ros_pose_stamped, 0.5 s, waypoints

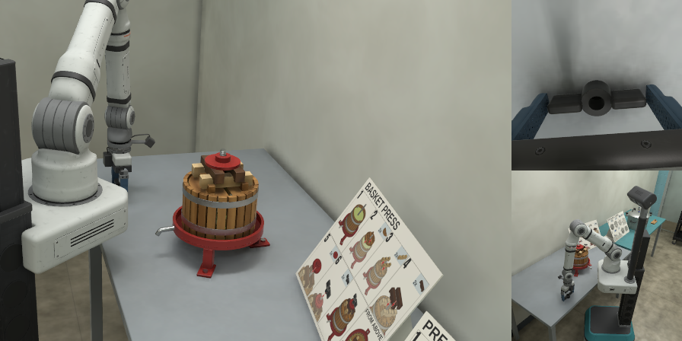R 407 176 771, -1 0 -100, -55 -84 1, 110. Base. Camera -878 -1115 1629, 77 50 -39, 57 -82 8
pose: {position: {x: 0.4070, y: 0.1759, z: 0.7713}, orientation: {x: 0.958, y: -0.287, z: -0.004, w: 0.001}}
gripper: {position: 0.1099}
base: {forward: 0.0000, left: 0.0000, turn_left: 0.000}

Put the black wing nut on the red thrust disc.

pose: {position: {x: 0.4066, y: 0.1757, z: 0.7716}, orientation: {x: 0.957, y: -0.290, z: -0.004, w: 0.001}}
gripper: {position: 0.0699}
base: {forward: -0.0001, left: 0.0000, turn_left: 0.000}
